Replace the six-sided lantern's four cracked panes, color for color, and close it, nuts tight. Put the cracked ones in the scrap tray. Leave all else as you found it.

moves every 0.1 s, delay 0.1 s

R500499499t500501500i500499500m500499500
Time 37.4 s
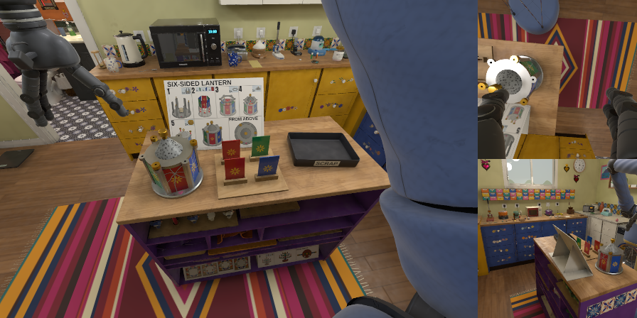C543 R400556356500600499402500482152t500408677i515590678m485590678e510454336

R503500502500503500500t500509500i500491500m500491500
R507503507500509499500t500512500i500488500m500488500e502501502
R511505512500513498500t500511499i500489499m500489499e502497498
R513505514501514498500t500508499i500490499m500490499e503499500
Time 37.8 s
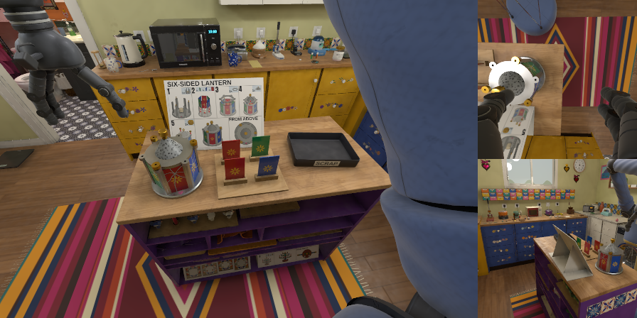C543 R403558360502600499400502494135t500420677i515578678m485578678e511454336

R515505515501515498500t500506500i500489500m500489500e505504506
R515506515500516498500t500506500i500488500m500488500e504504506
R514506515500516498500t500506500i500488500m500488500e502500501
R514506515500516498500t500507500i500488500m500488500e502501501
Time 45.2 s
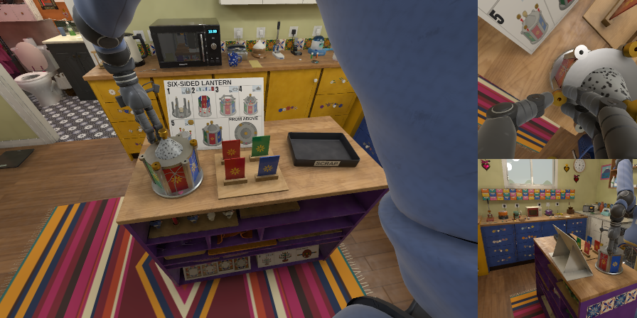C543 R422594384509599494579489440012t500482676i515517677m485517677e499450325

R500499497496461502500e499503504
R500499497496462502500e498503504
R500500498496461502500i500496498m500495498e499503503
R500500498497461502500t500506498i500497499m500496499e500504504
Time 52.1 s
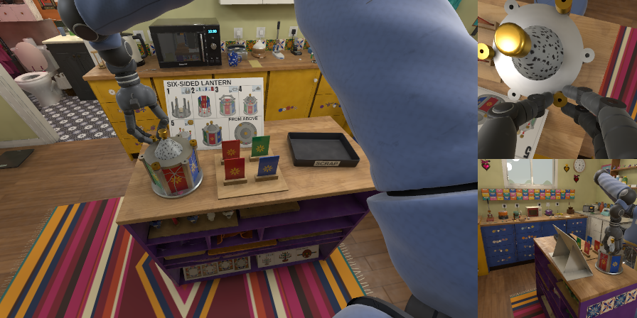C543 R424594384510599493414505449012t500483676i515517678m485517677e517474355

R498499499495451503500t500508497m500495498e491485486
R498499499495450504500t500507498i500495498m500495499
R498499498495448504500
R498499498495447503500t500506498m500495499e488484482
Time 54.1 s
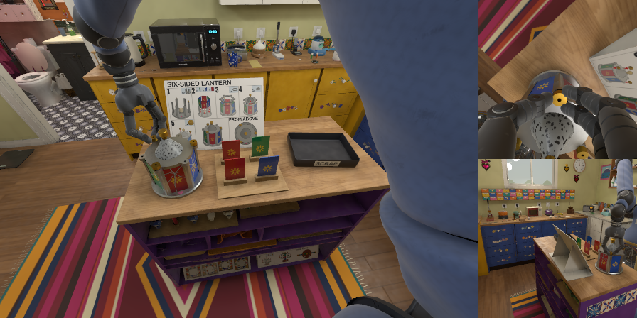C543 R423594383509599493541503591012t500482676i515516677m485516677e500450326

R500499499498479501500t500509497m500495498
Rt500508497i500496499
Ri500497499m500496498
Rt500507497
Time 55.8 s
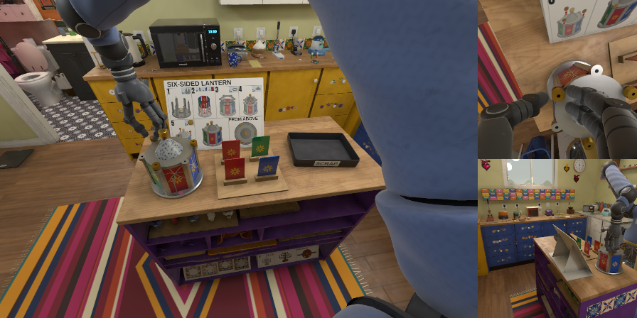C543 R422590384509599494592489461027t500474677i515524678m485524678e514464347

R500499499505551496500e501518514
R500500499504546496500
R500499499504542497500e499511508
R500499499504543497500
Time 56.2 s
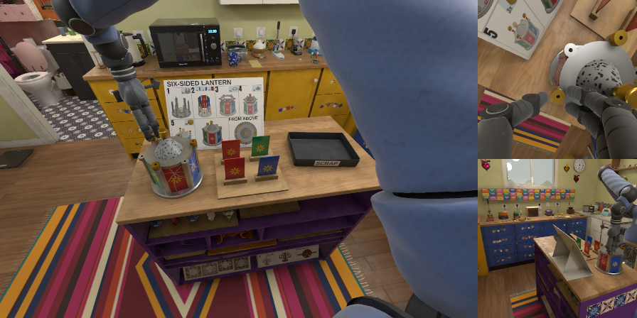C543 R423590384509599494541490410027t500474677i515524678m485524678e516470352

R501499499504546496500e500515511
R501499499504549496500
R500499499504548497500
R501500499505548497500e502517512
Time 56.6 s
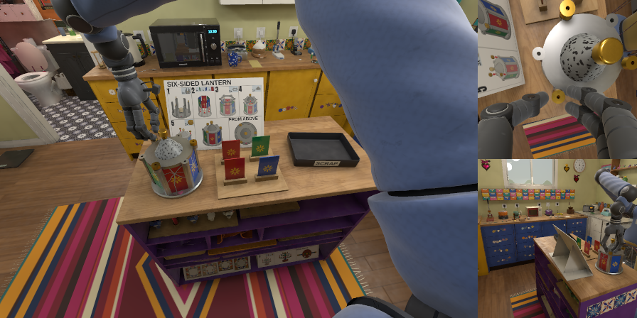C543 R423590384509599493469496405027t500474677i515524678m485524678e519477358

R501500498504547496500
R500499497504547496500
R500499498504548496500e500516509
R500499498505548497500
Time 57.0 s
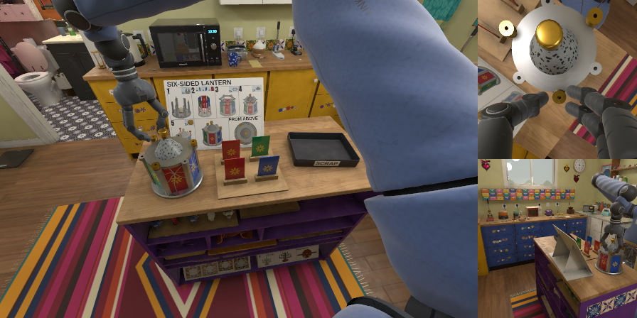C543 R424590384510599492413505451027t500474677i515524678m485524678e520483362

R499499497505545497500e500510506
R499499497504543497500e498506503
R499499497503541497500e497498498
R500502498504542497500e498499499
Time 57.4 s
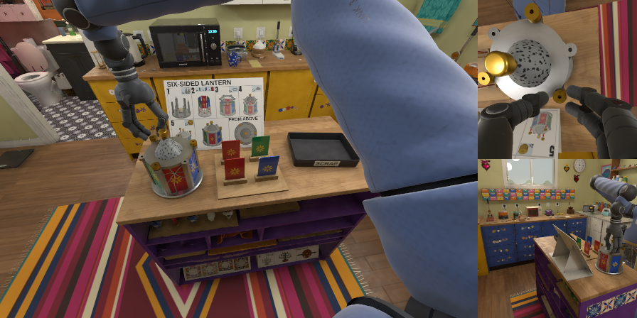C543 R424590383510599492402511517027t500474677i515524678m485524678e521485363

R499504498504544497500
R498506498504544497500e499509504
R499506499504543497500e498502500
R499504497504541497500e499506503
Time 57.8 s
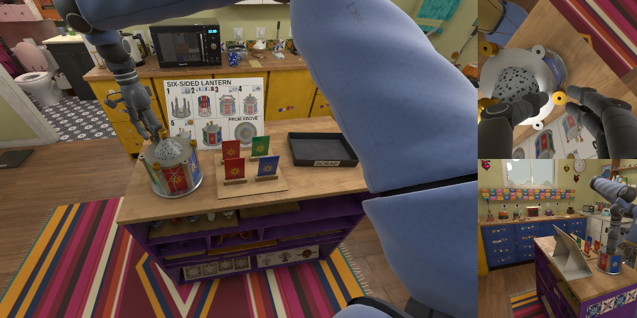C543 R423593383510599492435512575027t500474677i515524678m485524678e520486364

R499503497503528498500e500510505
R499501499501511500500
hold
hold
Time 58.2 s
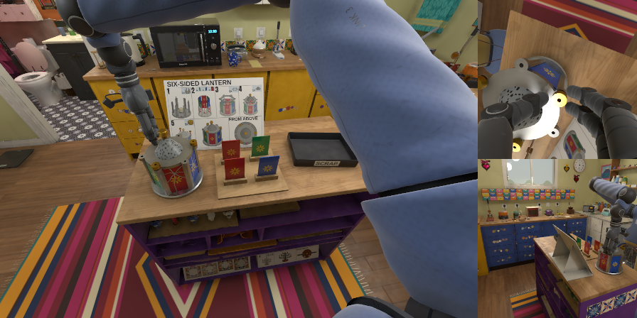C543 R423594383509599492457511589027t500474677i515524678m485524678e521489365

Rt500502500i500499501m500498500e496496497
Rt500506500i500496501m500494500
Ri500495500e495493495
R500499499500496500500t500502500i500498500m500498500e495490493
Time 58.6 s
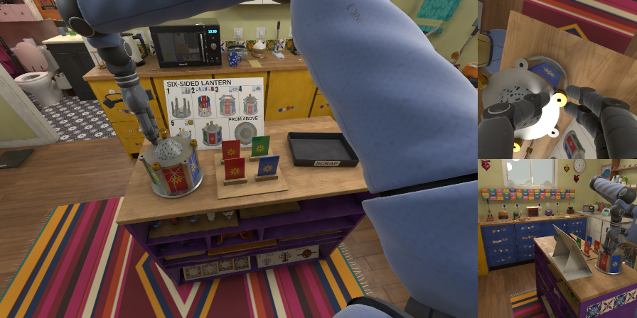C543 R423594383509599492456511589019t500479677i515521679m485520678e521487364

R500499499499479501500t500506498i500494498m500495498e494484490
R499498499497461502500t500502500i500497500m500498500
R500498499496454503500t500505499i500496499m500496499e494487491
R500498500495453503500t500509497i500493498m500493498
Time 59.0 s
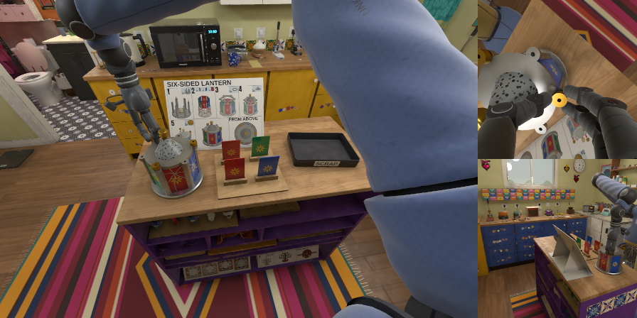C543 R424594383510599493419512557015t500481677i515519678m485517678e519480359

R500498500495452503500t500510496i500492497m500493497e493486488
R499499500495451504500t500507497i500494498m500494498
R499498500496452503500m500495499
R499499500496455503500t500506498i500496499m500496499
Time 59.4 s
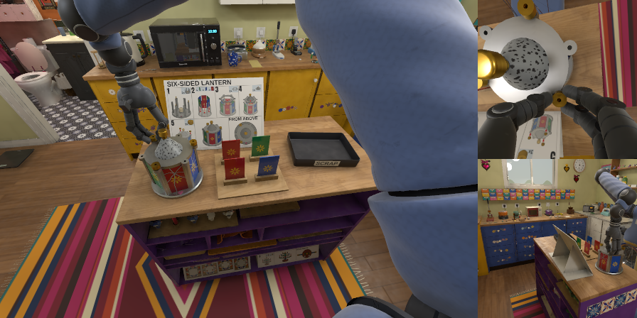C543 R424594384510599493402509485013t500482676i515518678m485517678e516473354

R499499499496459503500
R499499499496459503500t500505498
R499499499496455503500m500496499
R498499499496451503500t500504499i500497499m500497499e489486485
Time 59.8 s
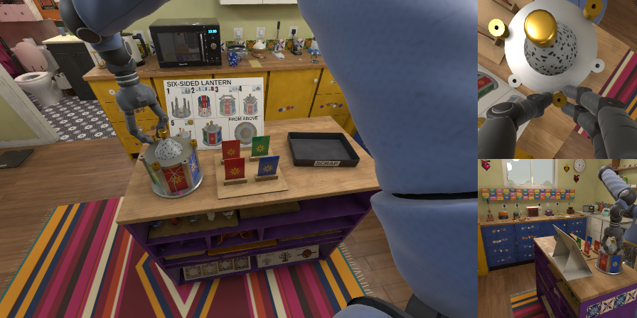C543 R423594384510599493432502427013t500482676i515518678m485517678e514467349

R498499499495449503500
R498499499495448503500e487486482
R498499499495447504500
R498499498495446504500e488486481
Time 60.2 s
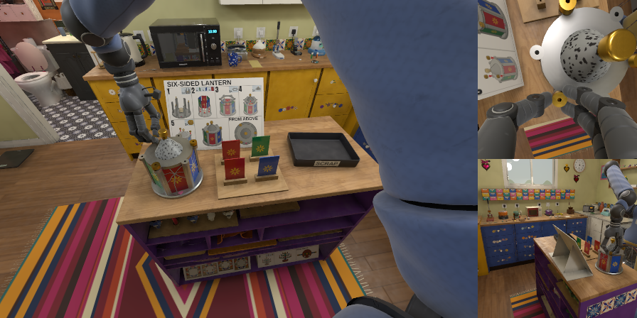C543 R423594384511599493506493400013t500482676i515518678m485517678e509460341

R499499498495445504500t500503499
R499499498495445504500i500498499m500498499
R499499498495445504500e485489480
R499499498495447504500
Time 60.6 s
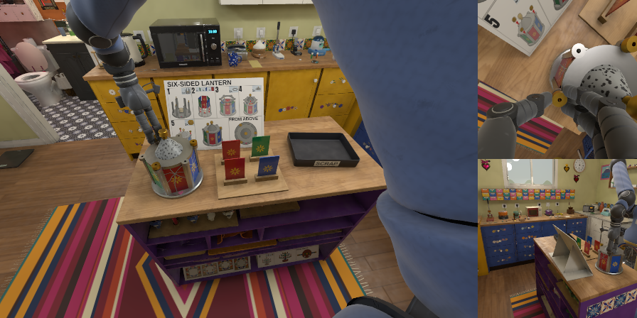C543 R422594384510599494580488441013t500482676i515518678m485517678e502453331

R499498497496453503500i500497499m500497499
R500499498496458503500t500504499i500496499m500496499
R500499498496461503500e499501500
R500499498496462503500e502503505
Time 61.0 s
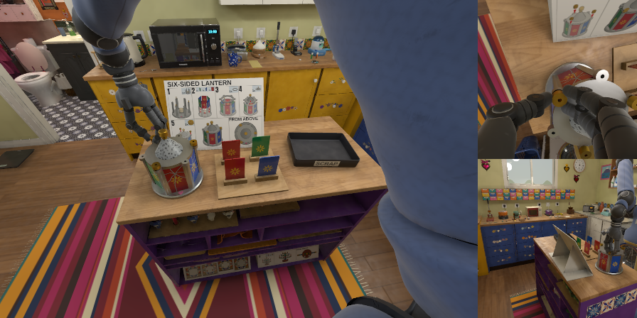C543 R422594384510599494599491505013t500482676i515518678m485517678e499451325

R501499498496461503500e501503503
R500499498497461503500t500503499i500498499m500497499e500503503
R500499498497461502500m500498499e499502502
R500499498496461502500t500502499i500499499e499503503
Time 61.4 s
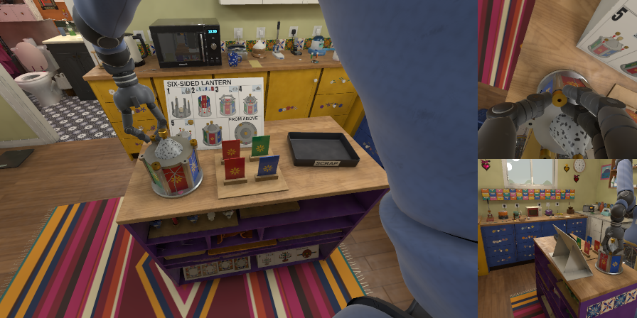C543 R422594383509599494579496561013t500481677i515517678m485517678e499450325

R500499498496461502500e500503503
R501499499496461503500t500503499i500498500e499502502
R500499499496463503500t500506498i500496499m500496499e500502504
R500499499498476501500t500507498e501504506
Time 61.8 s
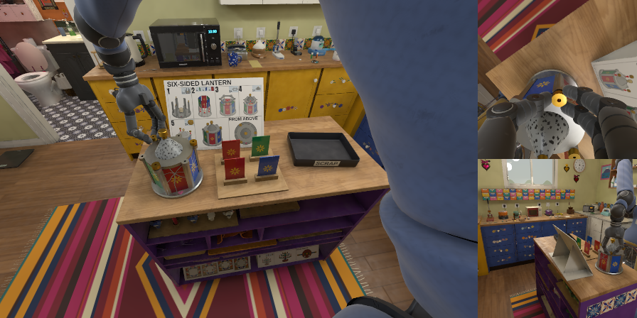C543 R423594383509599493531504595013t500481677i515517678m485517678e500450325

R500499499
R499499499500499500500t500506498
Rt500505498i500497499m500497499
Rt500504499i500498500m500498500
R500498499t500501500i500499500m500499500
R499497499500502500500t500499500i500501500m500501500e504505508
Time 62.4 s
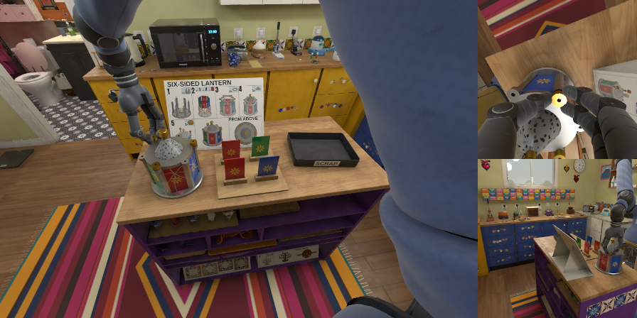C543 R423594383509599493524504597013t500481677i515517678m485517678e500450326

R499496499501516499500t500498500i500502500m500502500e511509518
R499495499503533498500t500497500i500503500m500503500e512511520
R499493499504543497500t500496500i500504500m500504500
R499492499505549496500t500495500i500504500m500505500
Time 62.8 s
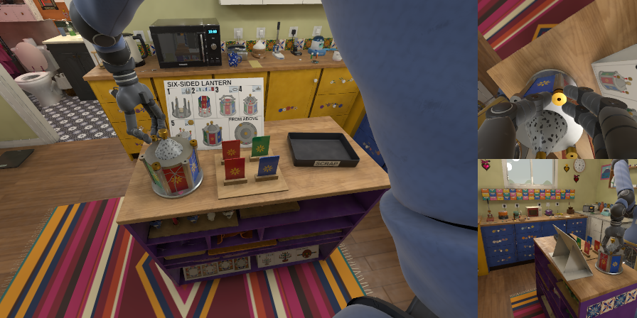C543 R423592383509599493556501583019t500478677i515520678m485520678e506454333

R499492500505553496500i500504500
R499496500505554496500t500498499
R499499500505554496500
R499500501505553496500m500501500
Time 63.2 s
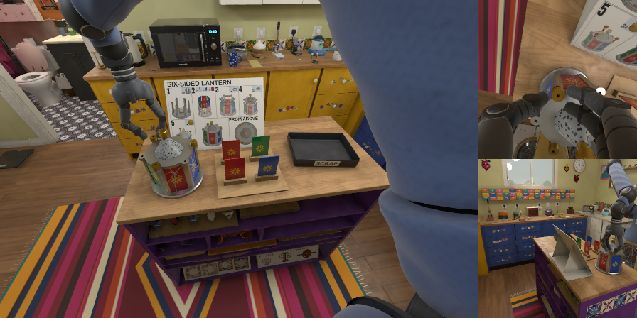C543 R422590383509599493598492516027t500474677i515524678m485524678e512460342

R500500500505553496500
R500500499505553496500
R500499500505551496500e501518515
R500499500504546496500
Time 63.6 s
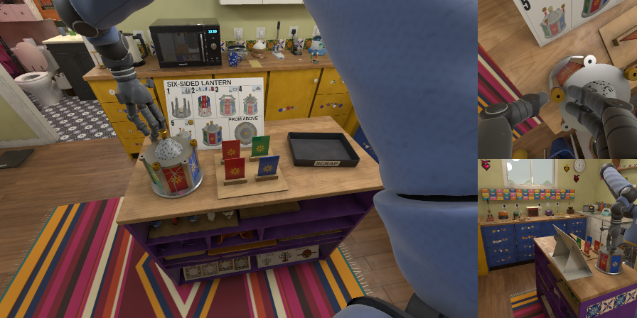C543 R422590384509599493578489438028t500474676i515525678m485525678e515468350

R500499499504543496500e498511507
R501500499504542496500
R500499499505545497500e501514511
R500499499505548497500
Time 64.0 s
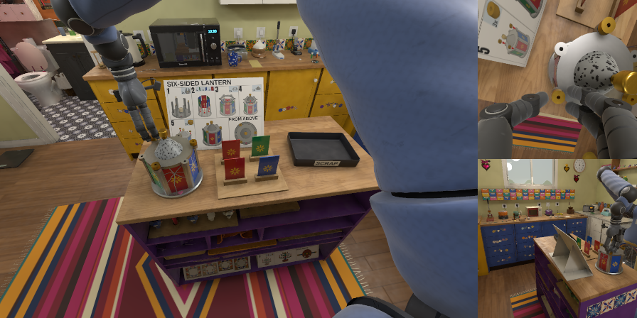C543 R423590384510599493520491402028t500474676i515525678m485525678e517473354

R501499498504549496500
R501500498504548496500
R500499498505547497500e501515510
R500499498505547497500
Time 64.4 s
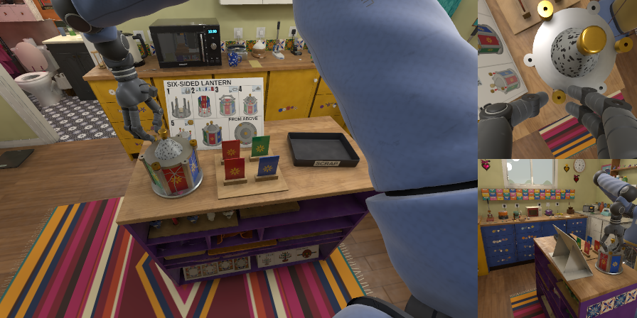C543 R423590384510599493448499415028t500474676i515525678m485525678e519480360

R500498497504548497500
R501500498504548496500e500516509
R500500498504547496500e498508503
R499499497504543497500e498505502
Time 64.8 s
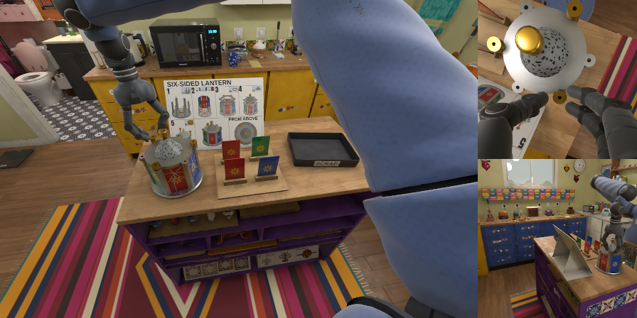C543 R424590384510599492404508473028t500474676i515525678m485525678e520485363

R499498497504541497500e498497498
R499500498504541497500e498499499
R499503498504540497500
R499506498504540497500e499509504
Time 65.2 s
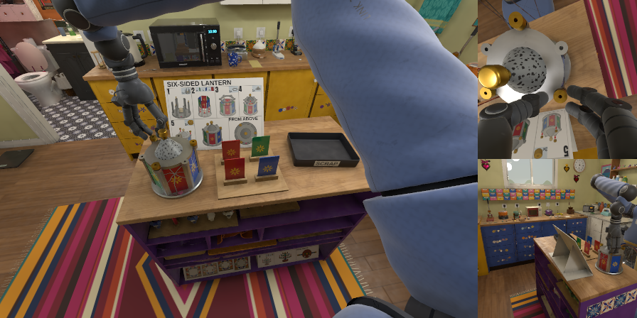C543 R424590383510599492408512537028t500474676i515525678m485525678e520486364

R499506499504541498500e499501500
R499505498504541498500e500505503
R499504497503535498500
R499502498502519499500
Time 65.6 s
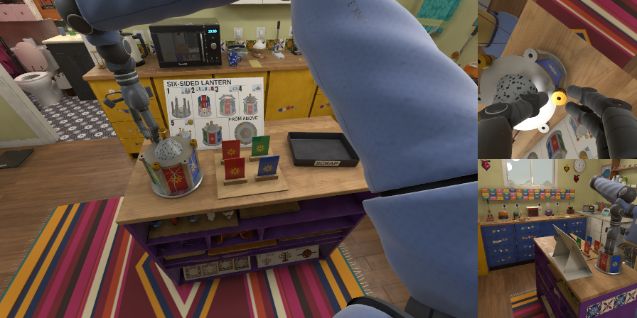C543 R424593383509599492447511584028t500474676i515525678m485525678e521488365

R499500499501505499500
hold
R499499498500500500500
hold
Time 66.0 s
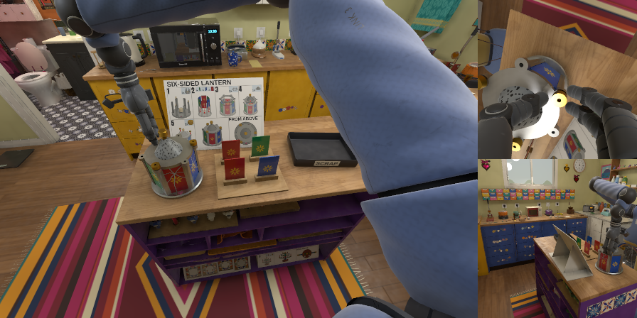C543 R423594383510599493456511589028t500474676i515525678m485525678e521489365

hold
Rt500504500i500495500m500494500
Re498497498
Rt500504500i500495500m500494499
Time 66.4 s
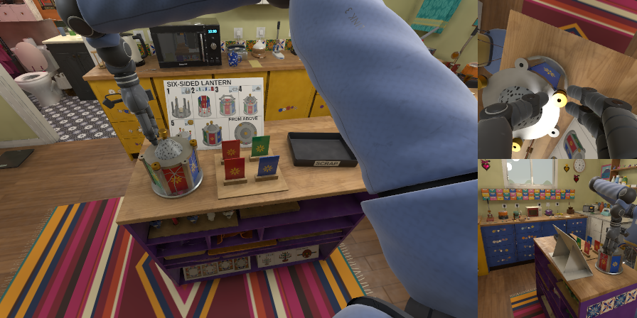C543 R423594383509599492456511589024t500476676i515522678m485522679e521488365

Rt500504500i500496500
Rt500501500i500499500
Rt500506498i500495498m500494498
Rt500511495i500490496m500490496
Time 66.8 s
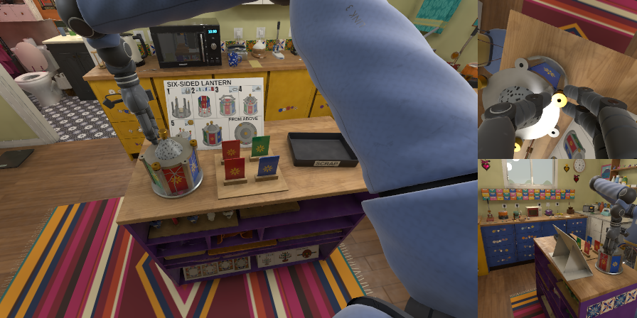C543 R423594383509599492456511589014t500481676i515518678m485517677e521488364

Rt500508496i500493497m500492497
Rt500508497i500492498m500492498e497498498
Rt500509497m500492498e497494496
R499498499500494500500t500511496i500491497m500491497e496492494
R500498499498475502500t500510496
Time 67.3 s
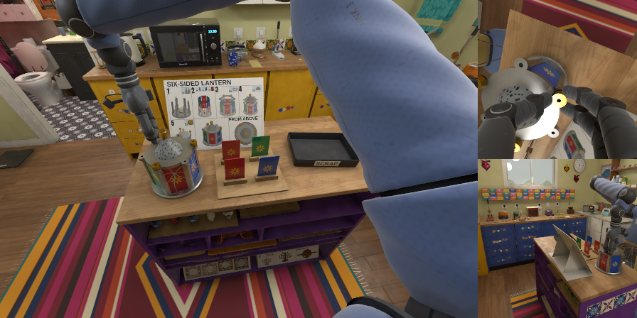C543 R423594383509599493455511589012t500482675i515517678m485516677e520485363

R500498499496459503500m500492497e496488492
R500498500495453503500
R500498500496452503500e492486489
R500498500496452503500
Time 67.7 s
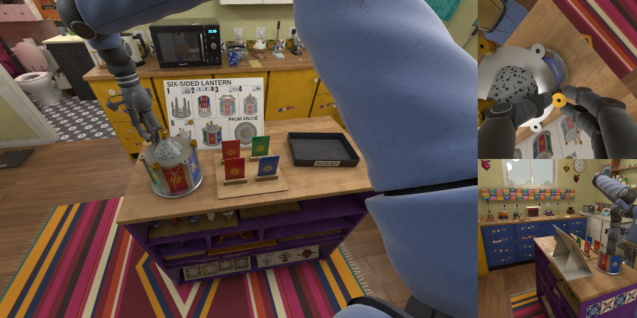C543 R424594383510599492412512545012t500482675i515517677m485515677e519478358

R500499500495452503500e491486488
R500498500495453503500
R499498499496456503500e494493493
R499499499496459503500
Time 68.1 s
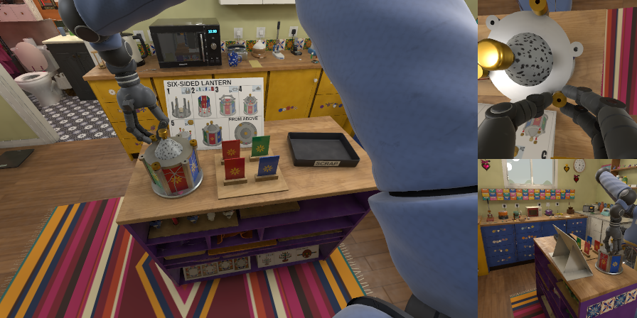C543 R424594384510599493404508474012t500482675i515516677m485515677e516472354

R499499500496458503500
R499499499496454503500e489486486
R499499499496451503500
R498499499496449503500
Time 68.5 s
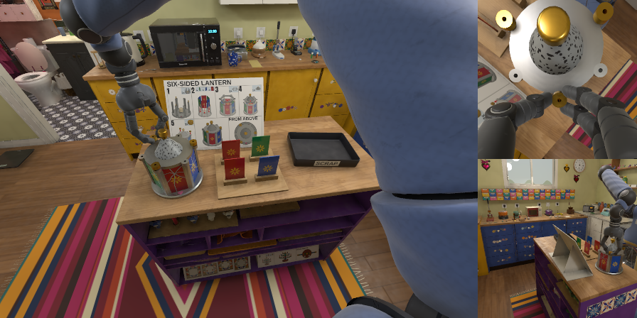C543 R423594384510599493442500418011t500482675i515516677m485515677e513466347

R498499499495448503500e487486481
R498498499495447504500
R498499499495445504500t500510497m500491497
R499499498495445503500e485486480
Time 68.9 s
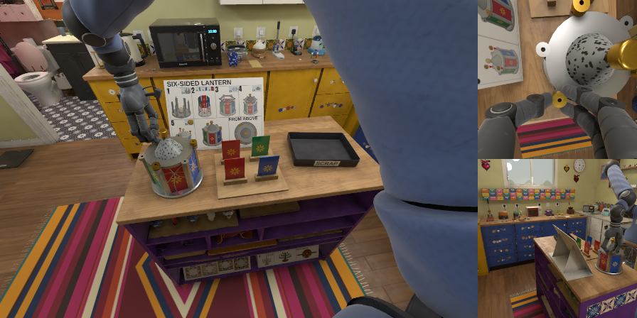C543 R423594384510599493520492402011t500482675i515516677m485516677e508458339

R499499498495445504500
R499499498495446504500e486489480
R500499498495448504500t500509497i500493498m500492497
R500499497496454503500t500508497
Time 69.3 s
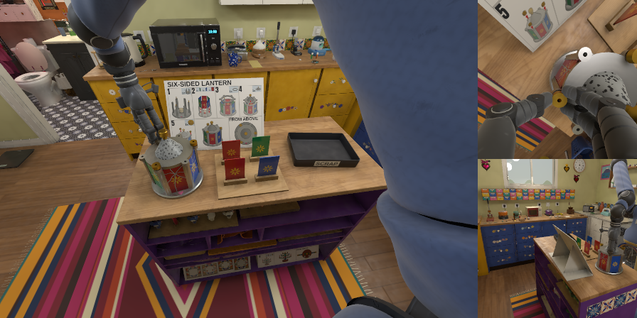C543 R422594384510599494587488451011t500482675i515516677m485515677e501452329

R500499498496459503500t500507497i500494498m500493497
R500499498496461503500t500507498i500495498m500493498e497501499
R500499498496461503500t500506498m500494498e501503504
R501499498496462503500e501502504
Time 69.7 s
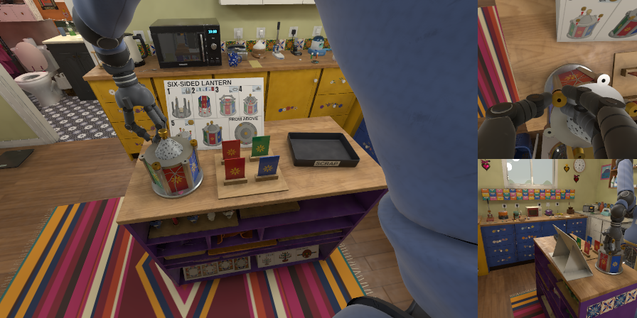C543 R422594384510599493599491514012t500482676i515516677m485515678e499451325

R500498498496461503500i500496499e500502503
R500497498497461503500e499501501
R500497498497461502500t500506498e500502502
R501496498496461502500e499502501
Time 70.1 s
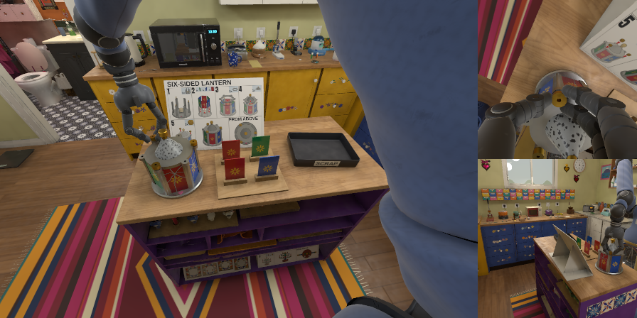C543 R422594383509599493573498569012t500482676i515516678m485516678e500450325

R501496498496461503500t500505498m500495498e499501500
R501496498497464503500e500501501
R500497499498479501500i500496498e499502502
R500498499499494500500
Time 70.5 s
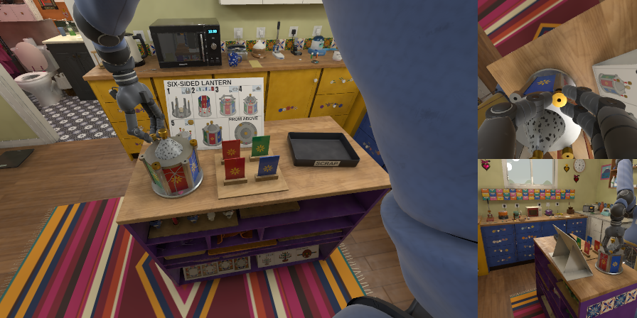C543 R423592383509599493526505597012t500481676i515516678m485516678e500449324

hold
Rt500506498i500496499m500494498
Rt500507498
Ri500495499m500493498
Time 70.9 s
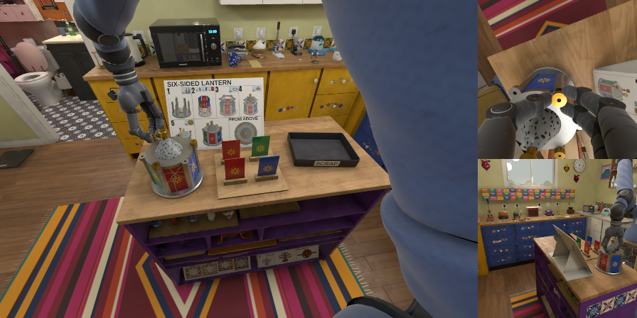C543 R423593383509599493524505597012t500481676i515516677m485516678e500450325

Rm500493497
Rt500506498i500495498
Rt500505498i500496498m500494497
Rt500504498i500497499m500495498
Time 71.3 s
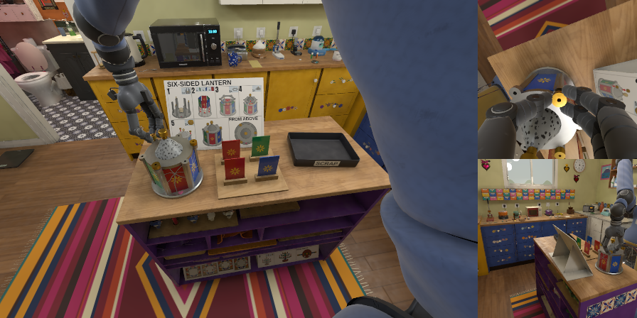C543 R423592383509599493524505597012t500482676i515516678m485515677e500450325

Ri500498499
Rt500505498i500497499
R500495498t500507498i500496499m500494498
R500490498t500508497i500495498m500493497e504500503
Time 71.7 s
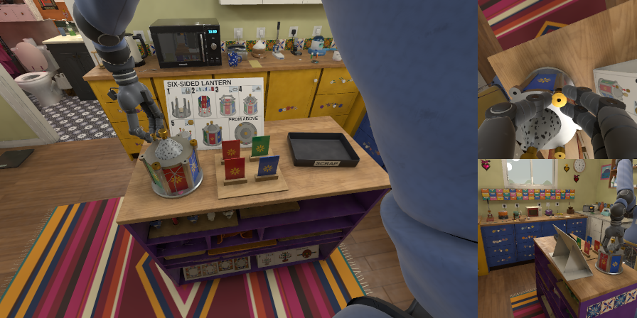C543 R423592383509599492524505597012t500481676i515516677m485515677e500449324

R503484501501502500500e511499507
R509479504501506500500e519499510
R521479512500514500500e531501519
R535483521500523501500e542502525
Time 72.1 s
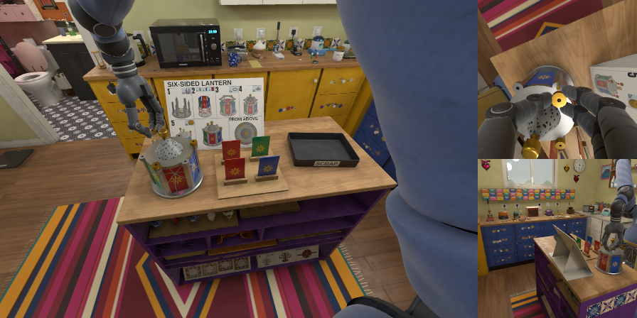C543 R426585385508599493531504595012t500482676i515516677m485515677e510448329

R546486527500529501500e548502523
R551487529501533500500
R552485530501535500500
R551484530501534500500
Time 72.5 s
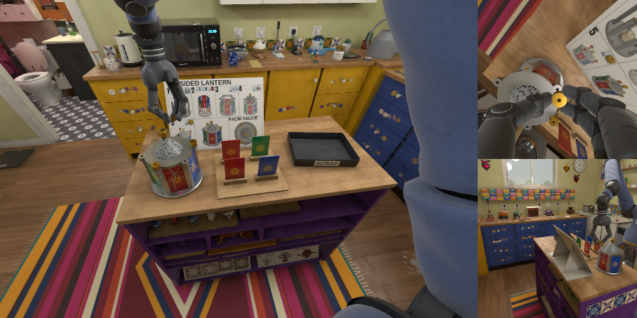C543 R446579397503600491570504571012t500482676i515516677m485515677e534448337

R551485530502534500500e551510520
R550486530502534499500e557522528
R550486531501534499500e559534533
R551487531501535499500e554534528
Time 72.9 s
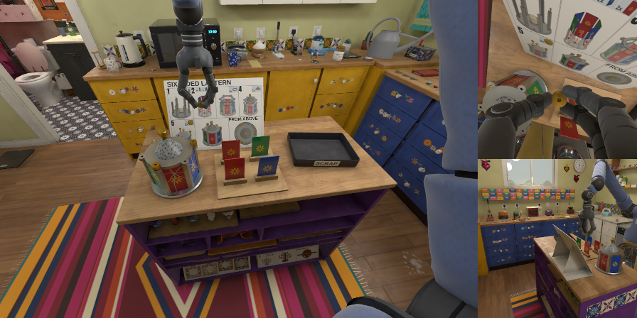C543 R469573411497600493597504525012t500482675i515516677m485515677e561456348

R551486530501534498500e541522515
R549485528501534498500e530511505
R548485528501534498500
R550485530501534498500e519503498
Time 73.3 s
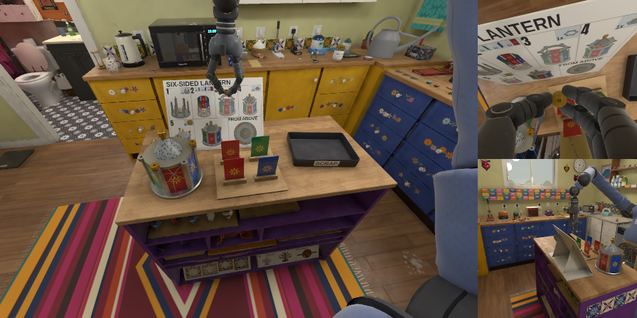C543 R492567425495600496596504472012t500482675i515516677m485515677e578463351

R551485531501534498500e514501497
R549485530501534497500
R550487531501534497500
R550491531501534497500
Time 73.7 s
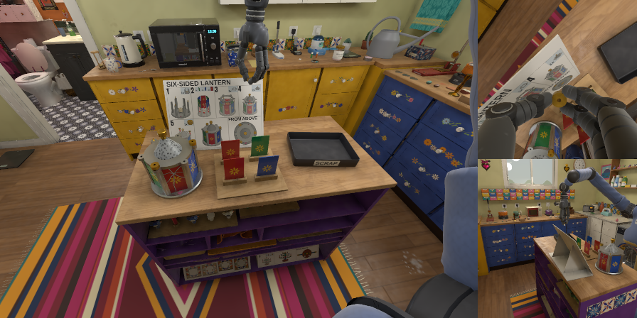C543 R515561439496600499568502427012t500482675i515516677m485515677e586464350

R546505528501532498500
R538526523501527498500
R531543519501521498500e512529517
R524551516501517498500e512531517
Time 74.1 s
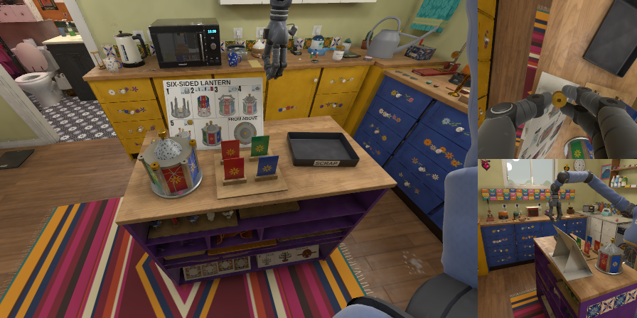C543 R535568452498600500528501404012t500482675i515516677m485515677e592474355

R520553513501515498500e512534518
R520552512501514499500e512536518
R520552512501514499500e513541518
R520553512501515499500e511542517
